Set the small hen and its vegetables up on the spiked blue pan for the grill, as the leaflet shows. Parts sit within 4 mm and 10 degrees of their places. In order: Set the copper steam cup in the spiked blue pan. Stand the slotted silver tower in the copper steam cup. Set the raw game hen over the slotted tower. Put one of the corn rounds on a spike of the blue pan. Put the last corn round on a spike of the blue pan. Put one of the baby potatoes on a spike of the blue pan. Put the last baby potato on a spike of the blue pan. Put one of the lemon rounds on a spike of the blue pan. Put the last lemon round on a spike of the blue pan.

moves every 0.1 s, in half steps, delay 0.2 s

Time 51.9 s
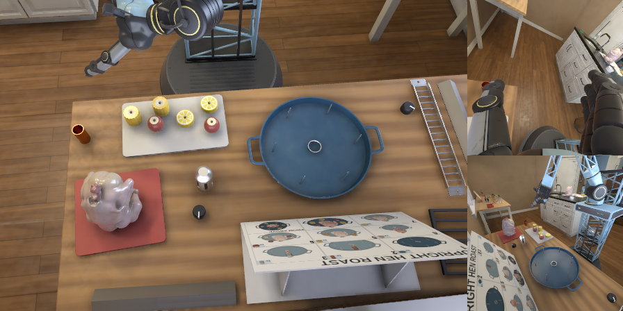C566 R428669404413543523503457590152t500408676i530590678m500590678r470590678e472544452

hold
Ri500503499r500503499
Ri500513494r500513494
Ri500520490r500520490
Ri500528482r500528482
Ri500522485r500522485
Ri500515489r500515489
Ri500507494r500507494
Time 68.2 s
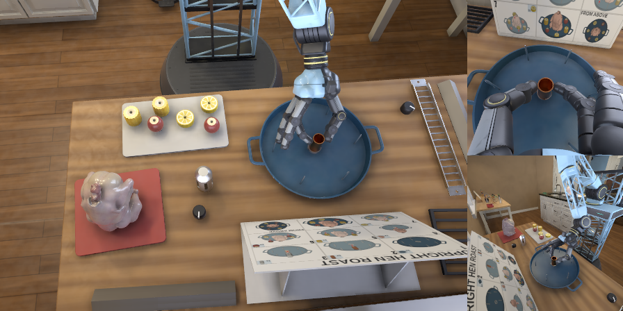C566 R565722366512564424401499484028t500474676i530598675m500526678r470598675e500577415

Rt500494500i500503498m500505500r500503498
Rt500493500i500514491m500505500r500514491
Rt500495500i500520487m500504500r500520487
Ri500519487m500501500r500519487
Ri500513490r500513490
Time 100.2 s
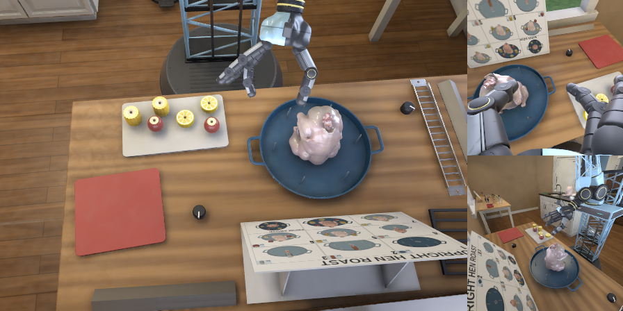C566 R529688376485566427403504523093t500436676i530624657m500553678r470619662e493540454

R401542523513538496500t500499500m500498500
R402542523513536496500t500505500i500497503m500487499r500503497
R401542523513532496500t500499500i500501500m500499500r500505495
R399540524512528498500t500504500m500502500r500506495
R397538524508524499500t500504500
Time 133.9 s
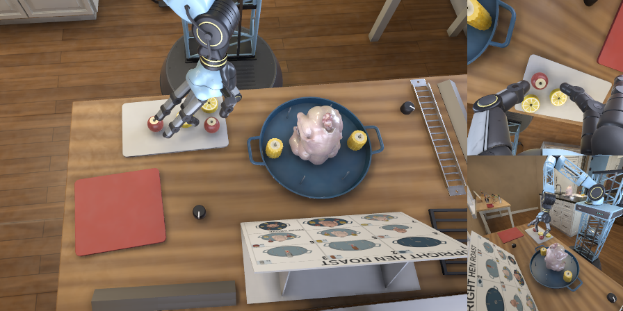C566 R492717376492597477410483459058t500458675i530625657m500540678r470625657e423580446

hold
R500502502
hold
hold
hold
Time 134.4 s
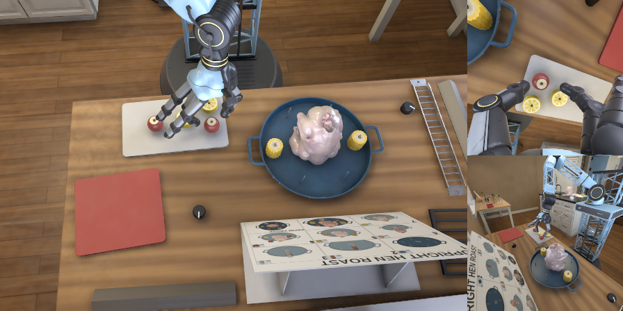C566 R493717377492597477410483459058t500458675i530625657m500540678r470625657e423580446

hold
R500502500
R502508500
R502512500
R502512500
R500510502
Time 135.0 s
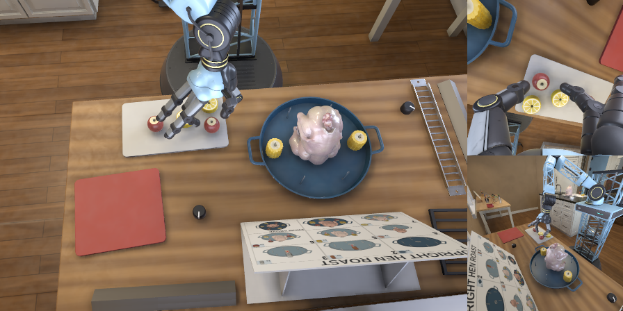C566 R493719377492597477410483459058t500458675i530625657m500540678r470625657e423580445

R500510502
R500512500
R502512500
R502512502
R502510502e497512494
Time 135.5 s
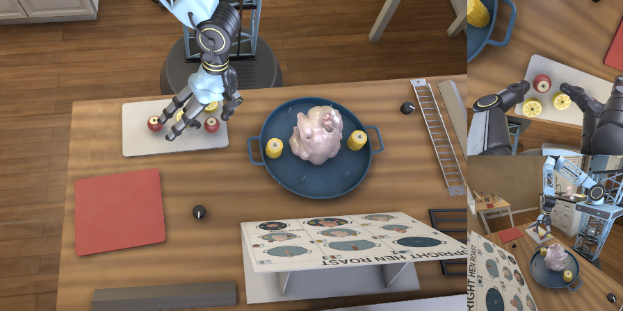C566 R493722377492597477410483459058t500458675i530625657m500540678r470625657e423582443

R502510500e497512494
R500512500e499510494
R502512500e499508492
R502510502e497508494
R500510500
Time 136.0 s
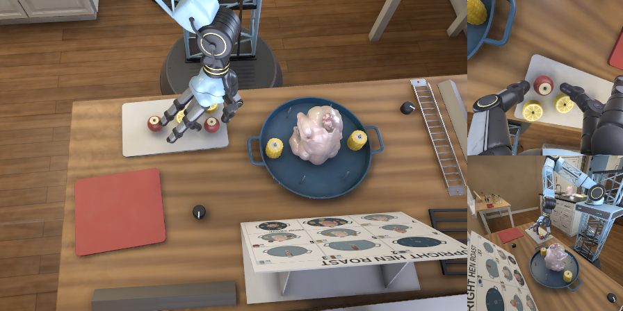C566 R493725377492597477410483459058t500458675i530625657m500540678r470625657e423585442

R500510502
hold
hold
hold
hold
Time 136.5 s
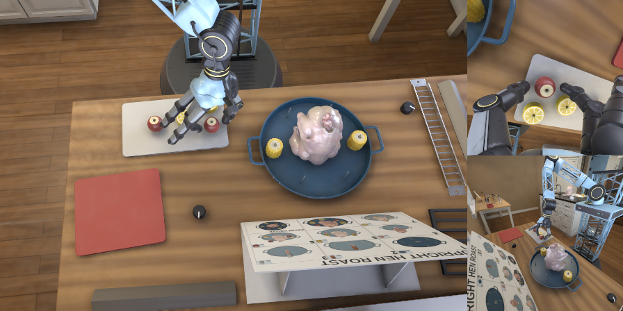C566 R494727377492597477410483459058t500458675i530625657m500540678r470625657e423587440

hold
R502498498
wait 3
Rt500503500m500497500
Rt500504500m500495500
Rt500504500
Rt500504500m500495500
Rt500504500m500495500
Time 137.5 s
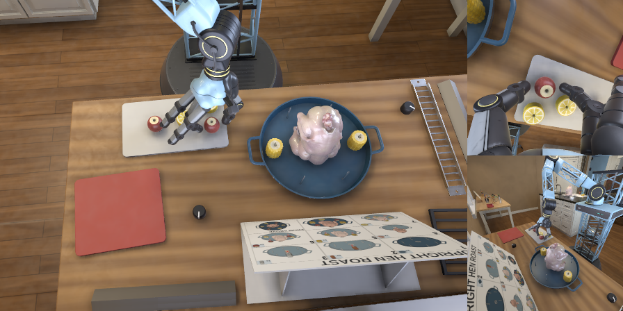C566 R494727377492597477410483459055t500460675i530625657m500538678r470625657e423587440

Rt500504500m500495500
Rt500504500m500495500
Rt500504500m500496500
Rt500504500m500495500
Rt500501500m500499500
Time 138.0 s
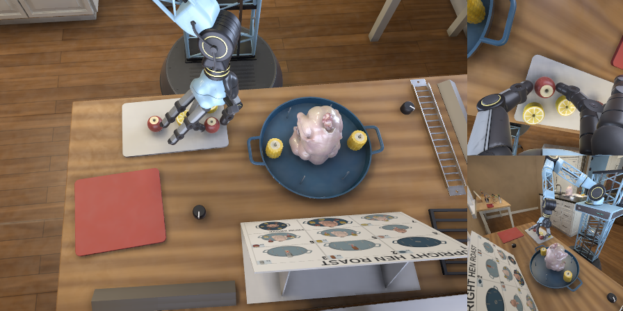C566 R494727377492597477410483459042t500465676i530625657m500530678r470625657e423587440

Rt500503499i500497502m500494498r500497503
Rt500506499i500493506m500490497r500493506
Rt500507498i500493506m500488496r500493506
Rt500508498i500492506m500489497r500492506
Ri500492506r500492506
Ri500492506r500492506
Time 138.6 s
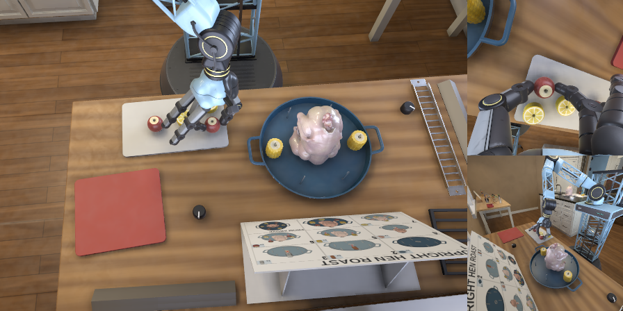C566 R494727377492597477410483459038t500467676i530619661m500528677r470620661e423587440

Ri500492505r500492505
R500488500i500492505r500492505
R502466500i500492505r500492505
R515450491506504497500i500492505r500492505e506476513
R543450476516512489500i500492504r500492504e508500490
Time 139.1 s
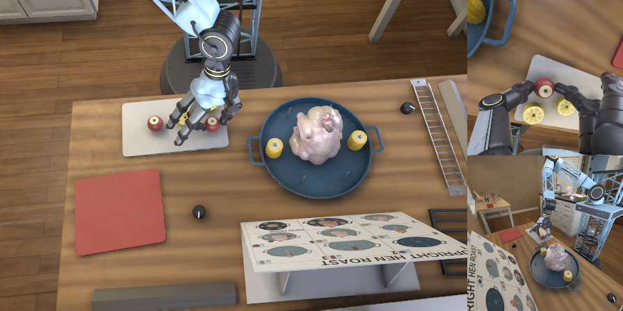C566 R494726377492597477410483459037t500467676i530607670m500528677r470608669e423586441

R570460457527518481500e512534463
R589468442534524476500e516562440
R594472433531530480500i500497501r500496502e536562427
R589472426521540494500e572532423
R586474424512546508500e599506426
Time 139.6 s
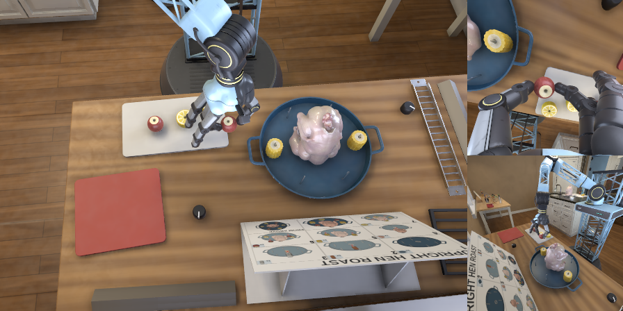C566 R507714369502600495405501470037t500467676i530597675m500528677r470598675e426589435

R587476426504544513500e612494434
R585478430496538515500e610496442
R585482441487528518500e609496451
R586486449479520522500e613488460
R587494452475518523500e620486467
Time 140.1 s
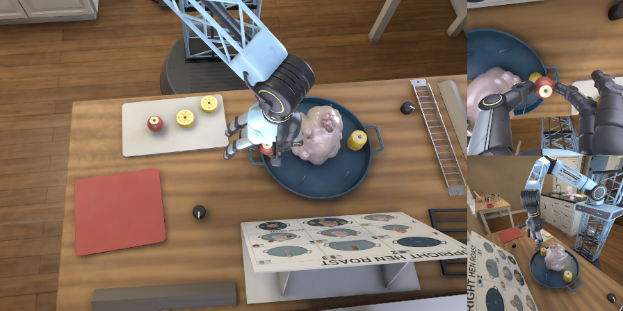C566 R531708350499600505400498508037t500467676i530595676m500528677r470595677e451594417

R586502457475516523500e623494471
R560520469483510517500
R528534485491504508500
R501530496
hold
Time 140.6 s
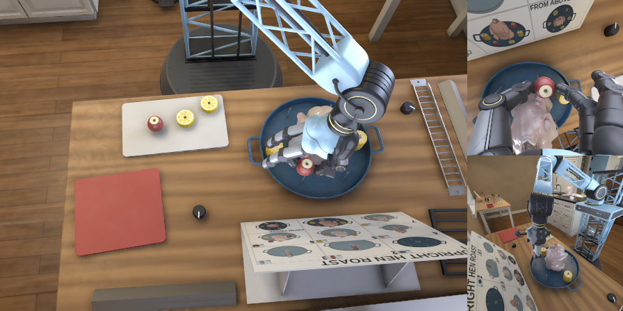C566 R552707337480597489405483526037t500467676i530595676m500528677r470595677e481593407

hold
hold
R498500500
hold
hold
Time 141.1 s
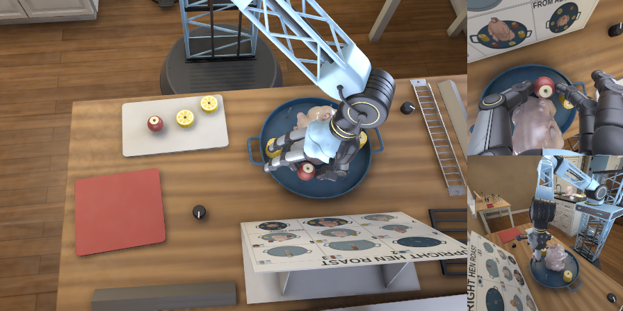C566 R553711337479597488405483526037t500467676i530595676m500528677r470595677e482595406

R500500500
R503502495
R505504495
R504508497
R500510500
R498510500
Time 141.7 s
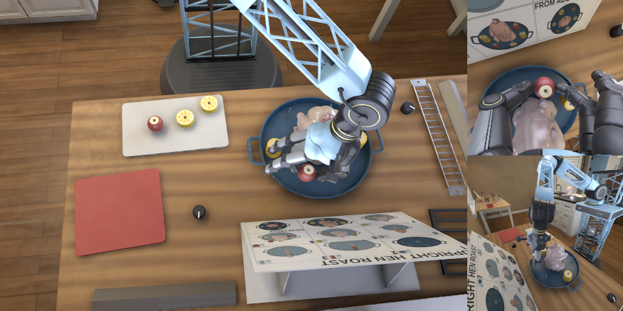C566 R553712336479597488405483526037t500467676i530595676m500528677r470595677e483595406

R500510500
R500510500
R500512500e497512494
R500510500
R498506500
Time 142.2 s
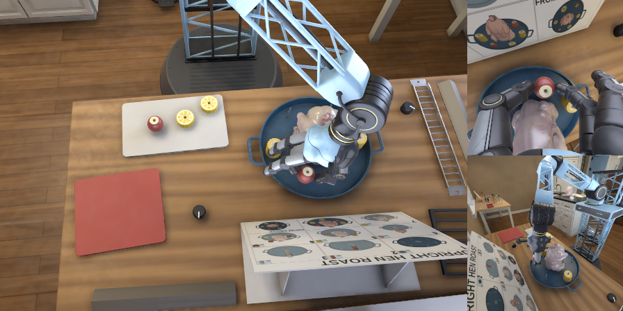C566 R553715336479597488405483526037t500467676i530595676m500528677r470595677e483597405

hold
hold
R500500500
R500504500
R500518500
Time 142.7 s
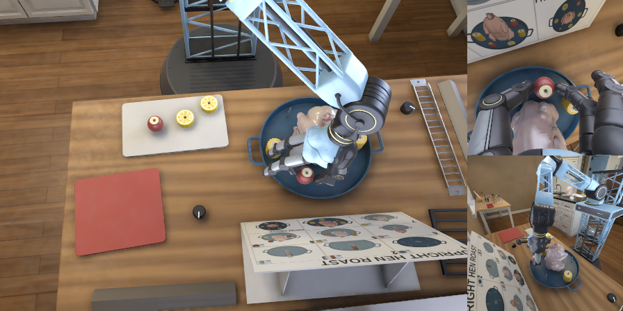C566 R553716336479597488405483526037t500467676i530595676m500528677r470595677e483598405

R500536500
R500544500
R500540500e502526489
R500530502
R500522500
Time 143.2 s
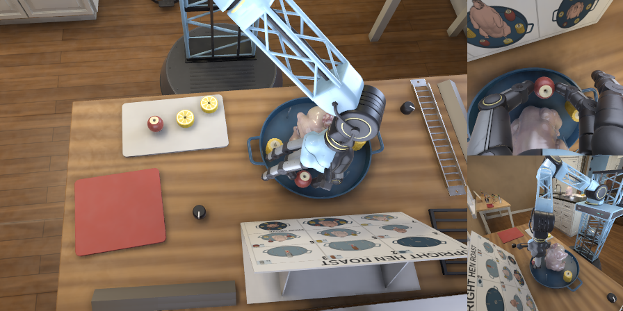C566 R553724336479597488405483526037t500467676i530595676m500528677r470595677e484601403

R502510500
hold
R500506500
hold
R500500500
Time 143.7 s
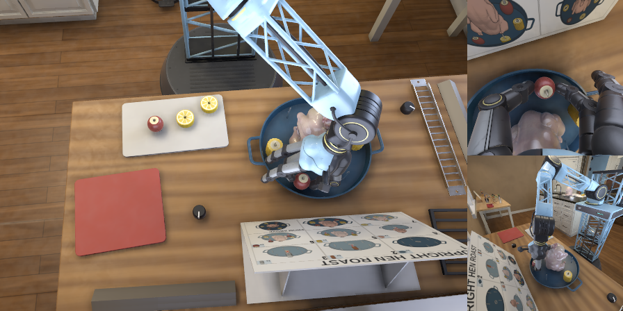C566 R553727336479597488405483526037t500468675i530595676m500528677r470595677e485604402

hold
hold
hold
R500500500
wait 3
Rm500489498
Rt500503499m500495499
Rt500499500m500499500
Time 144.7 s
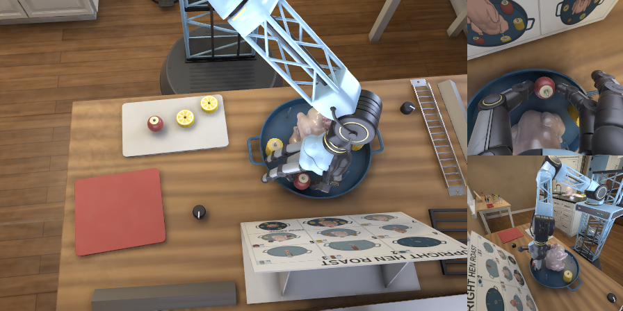C566 R553727336479597488405483526037t500468675i530595676m500528677r470595677e485604402

Rm500500499
Rt500499500m500501500
Rt500499500
Rt500498500m500501500
Rt500494500i500504498m500506500r500504498
Rt500494500i500515492m500507500r500516491
Rt500496500i500520488r500520488
Ri500519488m500502500r500519488
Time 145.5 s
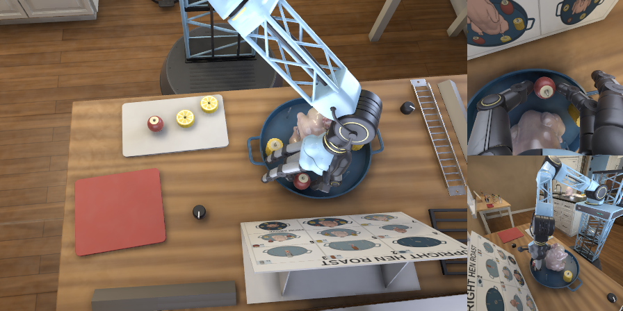C566 R553727336479597488405483526044t500465675i530596676m500532678r470595676e485604402

Ri500515489r500515490
Rr500511492
Ri500507495r500507494
Ri500504497
Rt500499500m500501500r500502498
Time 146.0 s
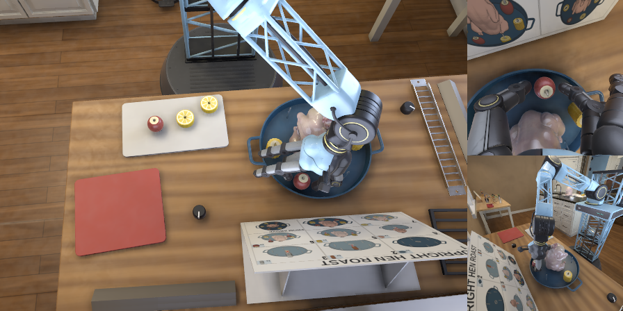C566 R553727336479597488405483526053t500461675i530620660m500537678r470621660e485604402

R500486500t500497500m500503500r500504496
R500464500
R495448505498500500500e490468514
R490444510494502501500
R484446515494504501500t500500501r500505496e505432530
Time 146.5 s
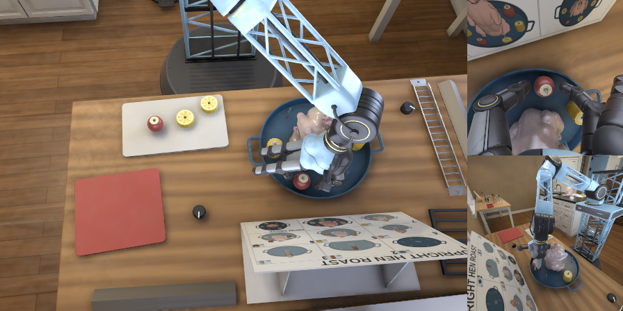C566 R553724336479597488405483526056t500459675i530624657m500539678r470622660e484602403

R484446515494504503500e530410542
R479460518492504503500r500503497e551400550
R469476522492504503500e560402555
R461484523492506503500e562412556
R461484523492506503500e562424554
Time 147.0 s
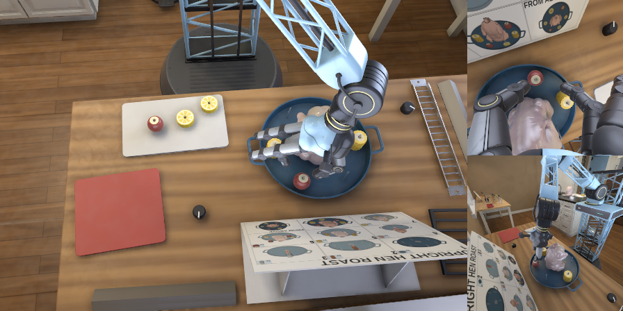C566 R549711340477596483406483530058t500458676i530624657m500539678r470625656e489582412

R459486521492504503500e562434554
R451492523492504503500e566440555
R444500526490504504500e572448554
R440502527490506504500e574454552
R436502527490506504500e576464550
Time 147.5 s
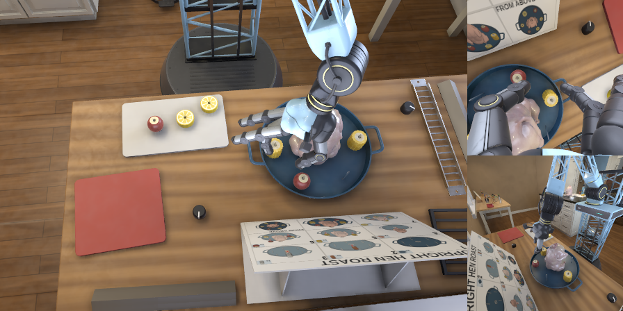C566 R538707345474594476408484535058t500459676i530624657m500540678r470625656e505562427

R432506528490506504500e575474546
R428508531493506505500e574484540
R424508531493506505500e575492534
R422510530491506506500e574500530
R418512530491504506500e575508524
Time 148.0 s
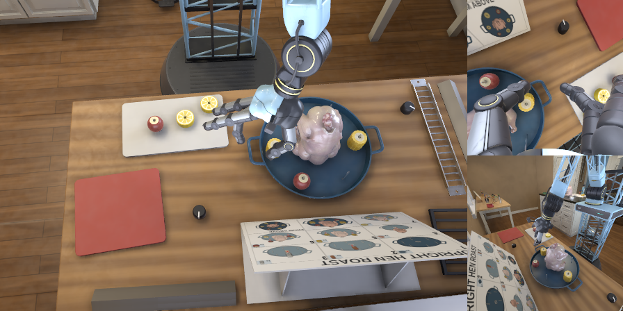C566 R520709353471591470410485541058t500459676i530624657m500540678r470625656e524553440

R416512533490506504500e582518518
R414512533489506504500e588528513
R409512536487506506500e590540507
R399512540487508506500e583548496
R394510543487508506500e558548484
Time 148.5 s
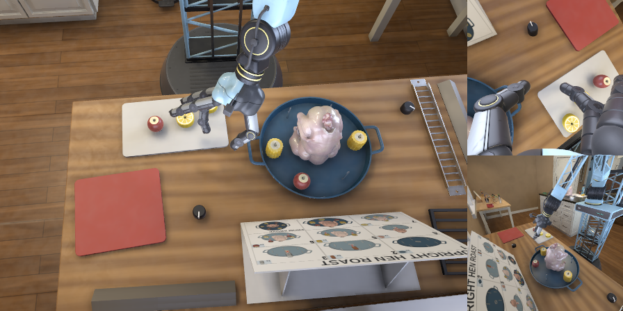C566 R498712361468587463413488547058t500459676i530624657m500540678r470625656e544555446

R388508544487508506500e526540473
R390508545487508506500e498532466
R394508545485510507500e489532459
R411510538485510507500e494538456
R446520526e499538462
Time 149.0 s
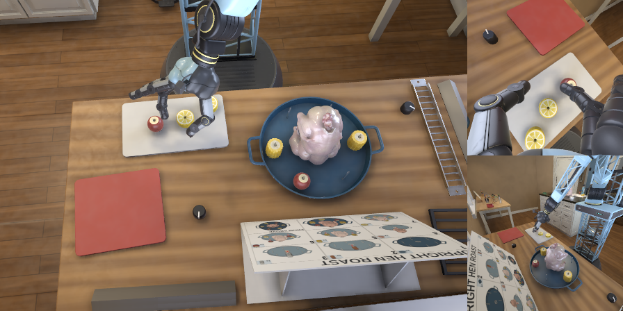C566 R470714372462581455416490554058t500459676i530624657m500540678r470625656e553565441

R474522513
R490514504
hold
hold
hold
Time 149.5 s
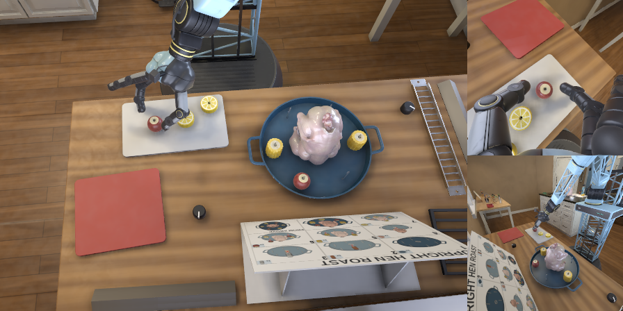C566 R456718378458577452419492558058t500459676i530624657m500540678r470625656e551572433

hold
R500502500
R500506500
R500510500
R500512502
R500512502
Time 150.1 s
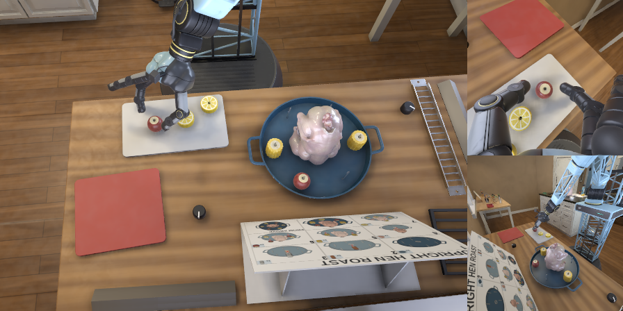C566 R456718378457577452419491558058t500459676i530624657m500540678r470625656e551573432

R498512502
R498512500
R500512500
R500510502
R500510502
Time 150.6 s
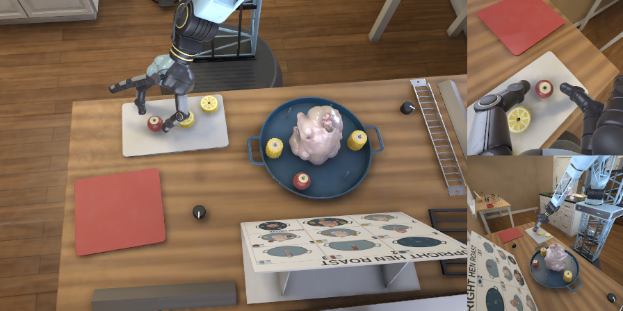C566 R456722378458577452419491558058t500459676i530624657m500540678r470625656e552576430

R498512502
R500512500
R500512500
R500510502
R498510502e509516492
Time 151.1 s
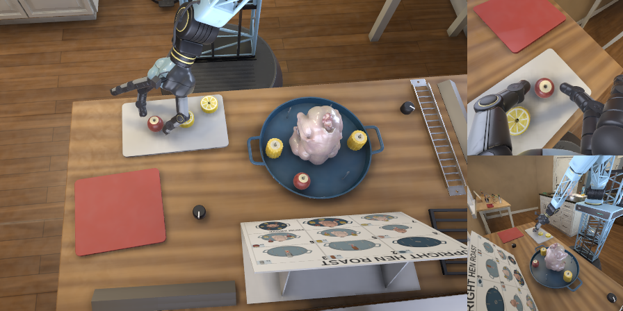C566 R456725378458577452419491558058t500459676i530624657m500540678r470625656e552579428

R498510502e507516493
R500506500
hold
hold
hold
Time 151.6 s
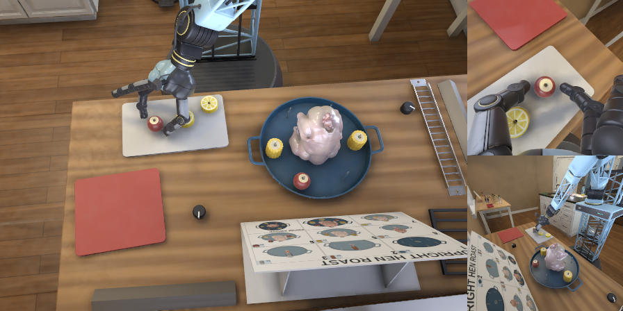C566 R456727378457577452419491558058t500459676i530624657m500540678r470625656e553582426

Rt500503500m500498500
Rt500505500m500495500
Rt500505500
Rt500505500m500495500
Rt500506500m500495500
Rt500506499
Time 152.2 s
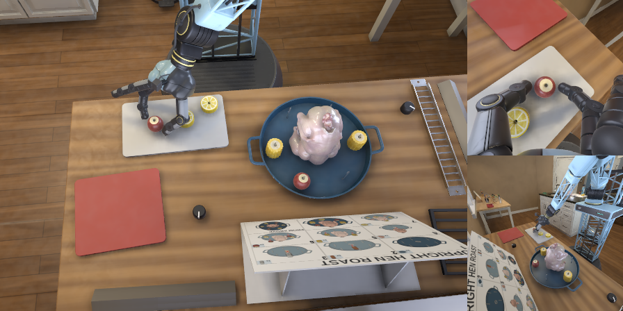C566 R456727378458577452419491558050t500463676i530624657m500536678r470625656e553582426

Rt500506500m500496501
Rt500505500m500496500
Rt500501500m500498500r500499501
Rt500503499i500498502m500494498r500497503
Rt500506498i500493506m500489497r500493506
